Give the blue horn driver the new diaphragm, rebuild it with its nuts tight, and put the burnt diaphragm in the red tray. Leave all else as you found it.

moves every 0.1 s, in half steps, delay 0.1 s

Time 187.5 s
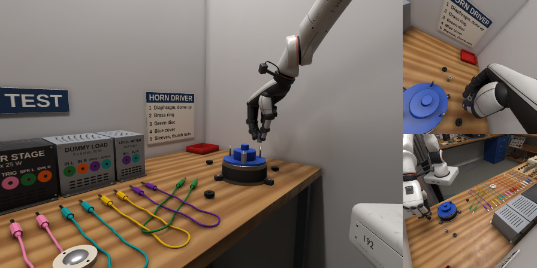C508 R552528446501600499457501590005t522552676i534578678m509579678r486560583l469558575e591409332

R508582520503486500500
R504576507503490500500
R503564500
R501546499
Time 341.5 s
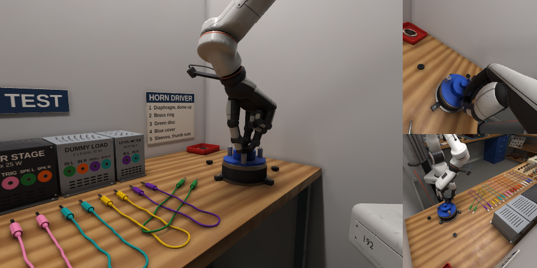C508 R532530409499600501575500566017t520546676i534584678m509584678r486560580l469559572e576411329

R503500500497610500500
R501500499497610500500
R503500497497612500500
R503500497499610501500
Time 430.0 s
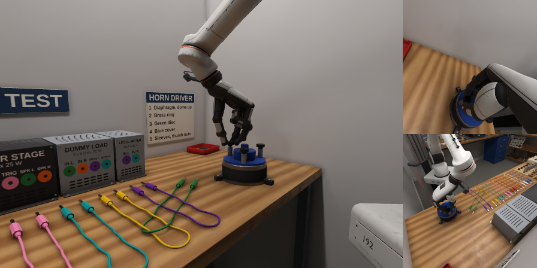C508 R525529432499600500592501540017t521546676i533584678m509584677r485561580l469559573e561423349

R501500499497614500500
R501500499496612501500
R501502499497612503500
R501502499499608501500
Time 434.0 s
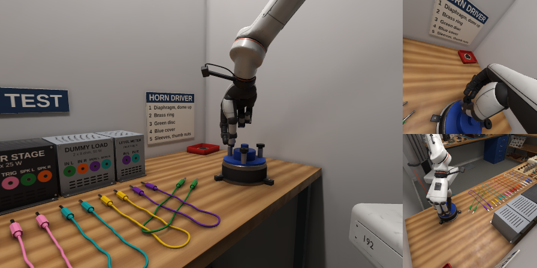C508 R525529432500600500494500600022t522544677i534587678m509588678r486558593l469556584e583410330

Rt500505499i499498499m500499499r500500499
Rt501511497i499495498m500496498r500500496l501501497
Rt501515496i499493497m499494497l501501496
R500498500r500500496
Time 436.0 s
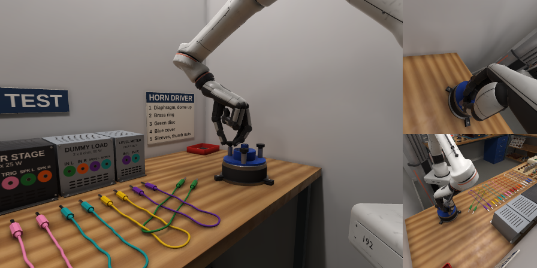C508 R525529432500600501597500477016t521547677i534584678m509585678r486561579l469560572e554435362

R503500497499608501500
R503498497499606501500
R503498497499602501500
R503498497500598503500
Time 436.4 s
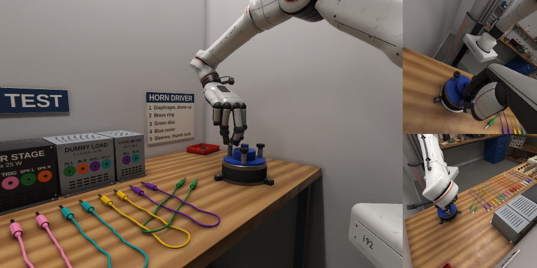C508 R525529433501600501550500413016t521547677i534584678m509585678r486561579l469560572e558443374

R503498497500582503500
R502498496498542504500
R502498496
hold
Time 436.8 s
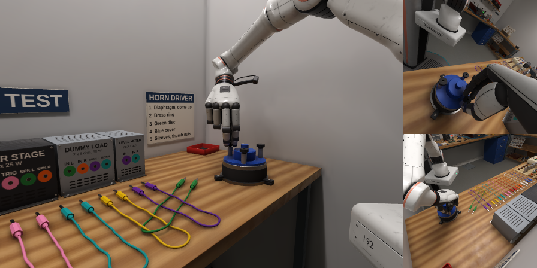C508 R525529433501600500487500401016t521547677i534583678m509585678r486561579l469560572e566441376

hold
Rt502509498i499496499m500496499
R502500496501492501500t500502500i500499500m500499500
R502500496500460500500t500499500i500501500m500501500
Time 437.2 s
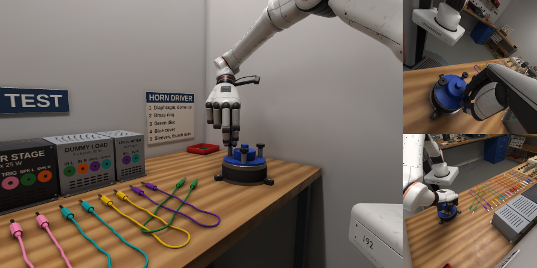C508 R525529433500600500486500401016t521547677i534584678m509585678r486561579l469560572e566440376

R500500497500428500500t500499500i500502500m500502500
R499500499500410500500t500499500i500503500m500503500
R500500497500400497500t499498500i500503500m500503500
R500498497500392497500t499494499i500507500m500506500r500499502l501498503
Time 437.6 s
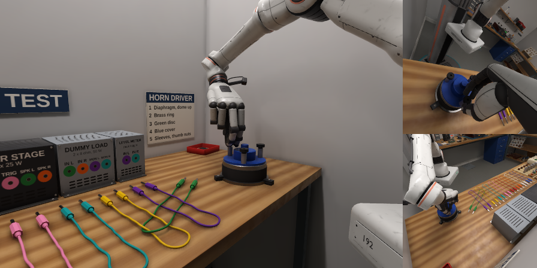C508 R525529433498600500532501405021t521544677i534586678m509587678r486561579l469560572e560443375

R500498497500390497500r500499505l500498505
R501498499500390497500t500498500r500496507l501497508
R501498499502390496500r500498508
R501498499503390497500t501501500r500500506l500500504
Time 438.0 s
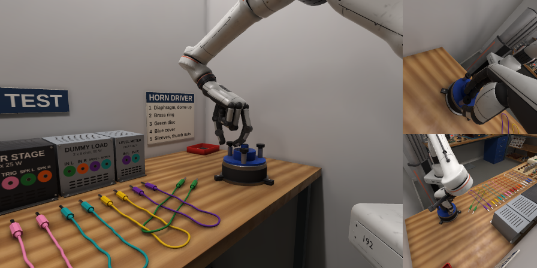C508 R525529432498600499591501459032t520539676i534593678m508591677r486558585l469557577e555436364

R500496497501390499500i499500500r499501505l500500502
R500494497501392499500r500500503l500500502
R500496497501394501500r500500503l501500502
R500496497501398501500r500499502l501500502
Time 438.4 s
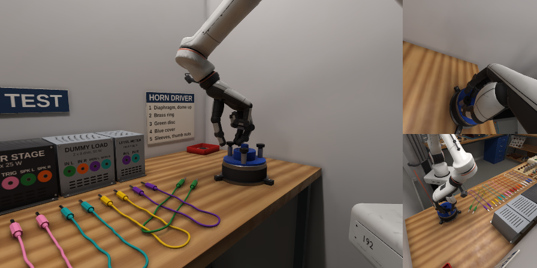C508 R525529433500600499592500540032t521540676i533593678m509593678r486558592l469556582e561422348

R502496496501400501500
R502498496501404501500l500499501
R502498496503412503500
R500496497503420503500
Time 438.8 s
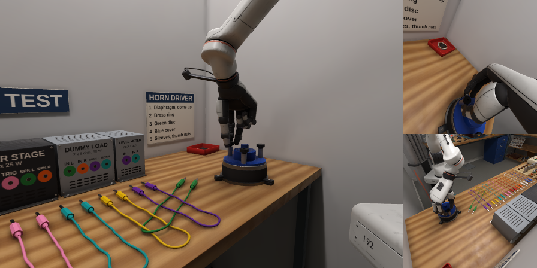C508 R525529433501600499539501592032t521540676i533593678m509593678r486557594l470556584e576412335

R500496497501436501500
R501496499501466501500
R501498499
hold
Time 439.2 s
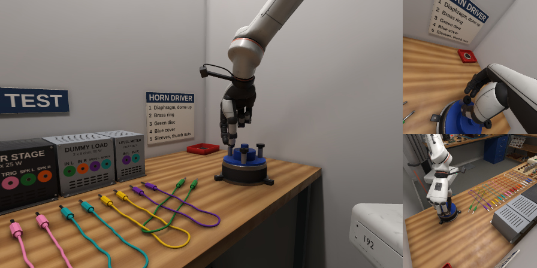C508 R525529432502600500495500600032t521540676i533593678m509593678r486557594l469555584e583410330

R501498499500502503500
hold
hold
R500500500t500504500i500495500m500496500
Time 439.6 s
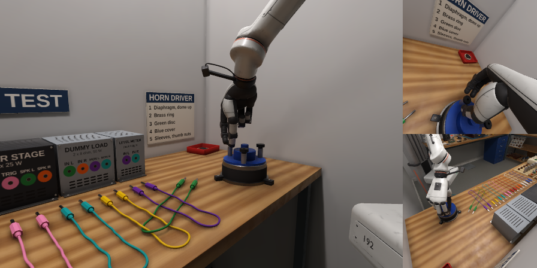C508 R525529432500600500494500600032t521540676i533593678m509593678r486557594l469555584e583410330

Rt500509500i500494500m500495500
Rt500509500i500494500m500495500
Rt500504500i500494500m500495500
Rt500500499i500499500m500499500
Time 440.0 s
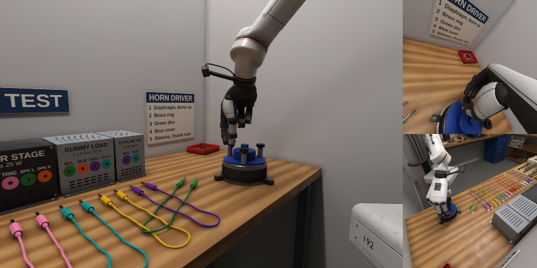C508 R525529432500600500494500600021t521545677i533587678m509588678r486557594l469555584e583410330

Rt500505498i500497499m500499499r500500499
Rt501512497i499495498m500497498r500500496l501501496
Rt501516496i499493498m500494498
Ri499494498m500495498r500500496l501501496
R500498500500498500500i499493498m500495498r500500496l501501497
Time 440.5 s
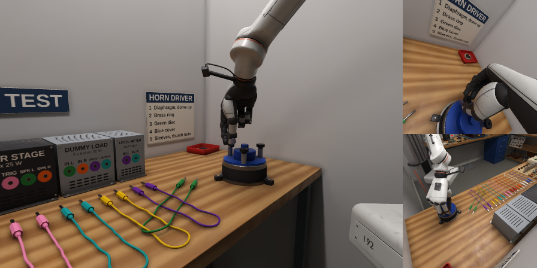C508 R525529432500600500494500600018t521547676i534585678m509586677r486557591l470556582e583410330

Rr500501496l501501497
Rr500501496l501501497
R500498500500514500500r500501496l500501497
R500498500500548500500
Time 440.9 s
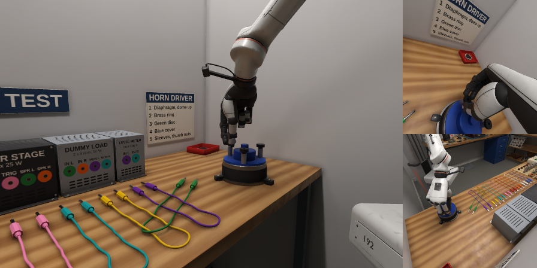C508 R525529432500600500493500600017t521547676i534585678m509585677r486557586l470558577e583410330

R500498500501574499500r500501496l500501497
R500498500501586499500
R501498501500592497500
R501498501500598497500t503515496r499502498l500501499
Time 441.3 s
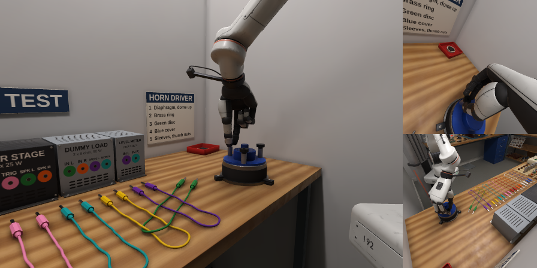C508 R525529432499600500540500592017t520547676i534584678m509585677r486558581l469559573e576412334

R503498500500602497500
R503498500499604499500
R503500500499608499500
R503500500499610499500
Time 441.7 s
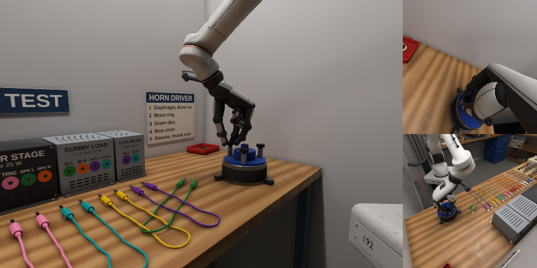C508 R525529432499600501592500538017t521547676i534584678m509585677r486560580l469560573e562422348

R504498499497610500500
R504500499497612500500
R504500499497610500500
R503500497499612501500
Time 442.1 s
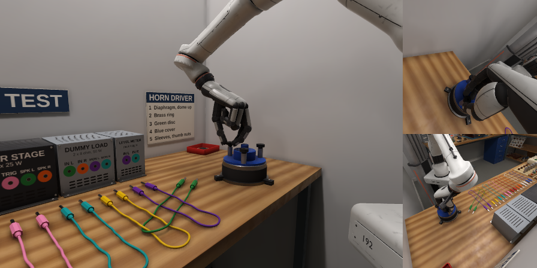C508 R525529433500600501595500468017t521547676i534584678m509585677r486560580l469560573e554436364

R503498497500608503500
R504498496499604501500
R504498496499600501500
R503498497500592503500
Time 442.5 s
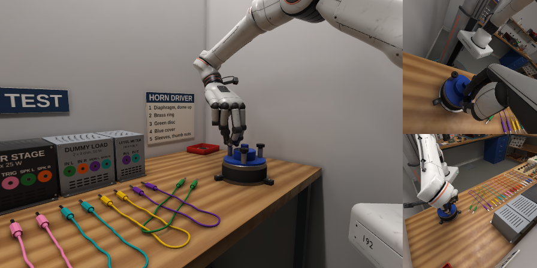C508 R525529433501600501531500405017t521547676i534584678m509585677r486560580l469560573e559444375

R502498496500560506500
R502498496498526504500t504515496r500502499
hold
R502498496500500503500
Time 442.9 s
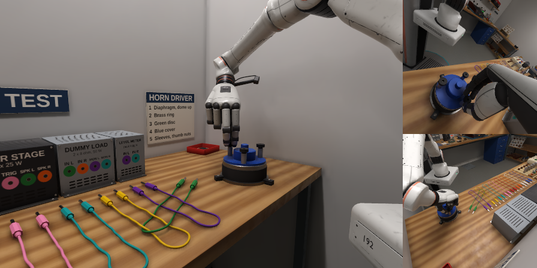C508 R525529433501600500487500401017t521547676i534584678m509585677r486560580l469560572e566440376

R502498496
Rt503513496i499494498
Rt501505499i499498499m500498499
R502500496500496500500t500499500i500501500m500501500
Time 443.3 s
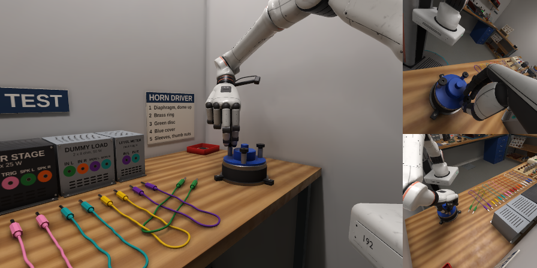C508 R525529433500600500486500401017t521547676i534584678m509585677r486561579l469560572e566440376

R502500496500468500500t500499500i500501500
R500500497500432500500t500499500i500502500m500502500
R499500499500412500500t500499500i500503500m500503500
R499500496499400499500t500496500i500505500m500505500r500500501l500500501
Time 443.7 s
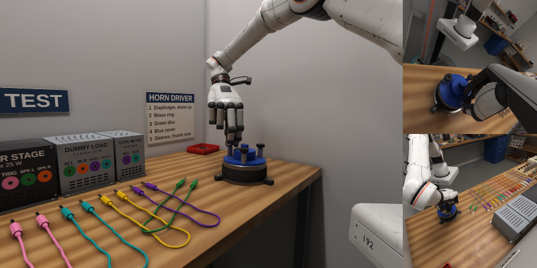C508 R525529433499600500520501402021t521544677i534586678m509587677r486561579l469560572e563442376

R500498497500396497500t500494499i500506500m500506500r500499502l500500504
R500498497500390497500t500496500m500504501r500497508l501497507
R500498497500390497500t500499500r500498505l502495506
R500496497503390497500r500498509l501497505
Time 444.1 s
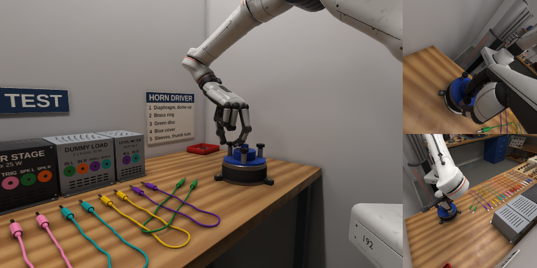C508 R525529432498600499578501437032t521539676i534592678m509593677r486560583l469559576e555440369

R501498499503388497500r500499507l501498504
R501498499501388499500r500499506l500500502
R500496497501390499500l501500503
R500494497500392500500
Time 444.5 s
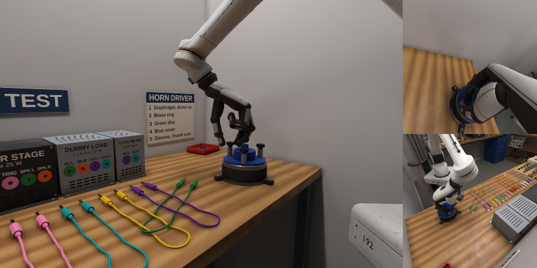C508 R525530433500600499597500526032t521540677i534593678m509593678r486557593l470555583e558426353

R500496497501394501500r500500501
R500496497501398501500l500500501
R502496496501404501500
R502498496503412503500
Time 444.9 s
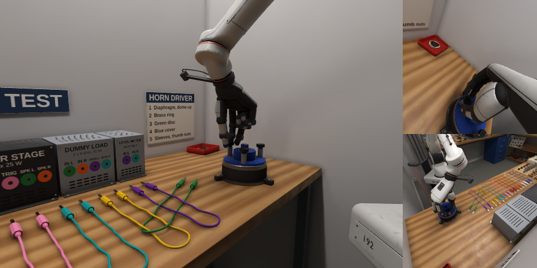C508 R525529433501600499551501586032t521540677i534593678m509593678r486557594l470555585e571415339

R502498496503416503500
R500496497500428503500
R501496499500458503500
R501496499503488503500
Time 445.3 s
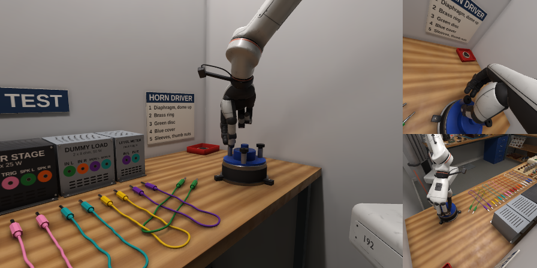C508 R525530432502600499499501600032t521540677i534593678m509593678r486557594l470555585e582410331

R501498499
hold
Rt500504500i500496500m500496500
Rt500505500i500495500m500495500
Rt500505500i500495500m500495500
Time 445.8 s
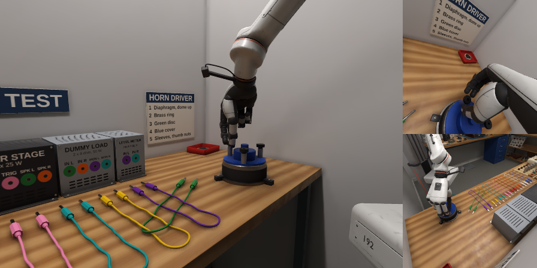C508 R525529432501600500494500600030t521541677i534592678m509592678r486557594l470555585e583410330

Rt500504500i500495500m500495500
Rt500504500i500495500m500495500
Rt500503499i500499499m500499499r500500499l500500499
Rt501508497i499497498m500498498r500500496l500501497
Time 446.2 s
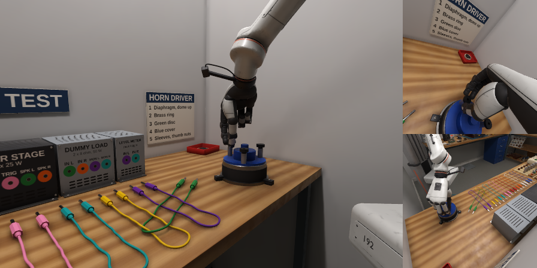C508 R525529432500600500494500600020t521545677i534586679m509586679r486557594l470555585e583410330

Rt501514496i499495498m500495497l501501496
Rt501514496i499494498r500500496l501501496
Ri499494498m500494498r500500496l501501496
R500498500500498500500i499493498r500500496
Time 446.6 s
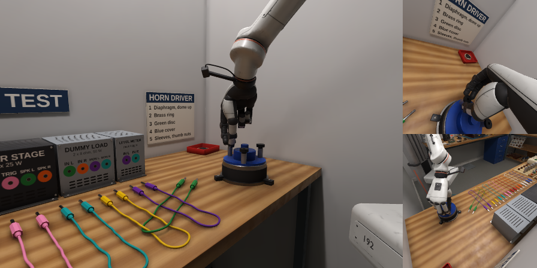C508 R525529432501600500494500600017t522547676i534585677m509585677r486557589l470556580e583410330

Rr500501496l501501497
R500498500500508500500r499501496l500501497
R500498500500540500500t501514496r499501496l500501497
R500498500500570500500i498494499r499501496l500501497
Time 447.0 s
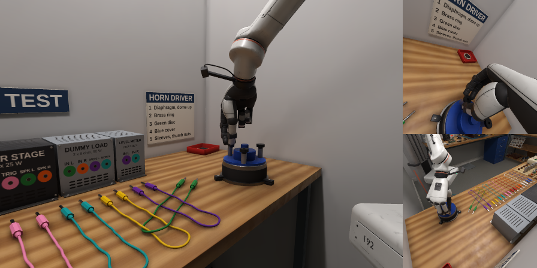C508 R525529432500600500500500600017t521547676i534585677m509585677r486558584l470558576e583410330

R500498500500584500500
R500498500501592499500r500502498l500501498
R501498501500596497500
R501498501499602496500
